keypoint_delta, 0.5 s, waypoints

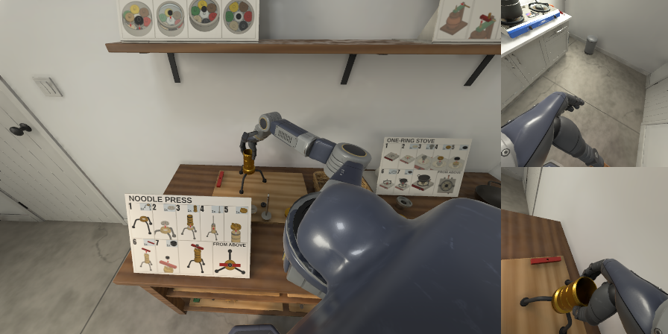R -8 484 668, 1 100 0, -64 1 77, 47, tips 14 15 124, 24 77 125, 6 77 125, -10 40 60, -21 39 54. L -557 256 -189, -19 70 69, 70 -40 59, 96, tips 15 12 123, 21 -106 124, 4 -106 125, -13 -107 122, -28 -104 102. Base. Head -47 40. Camera 689, 0 65 76, 100 0 0

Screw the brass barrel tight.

R500501501444500498549500498t504530493i499485498m500487497r500501498l500501498 L499500500 B500500500 E500500
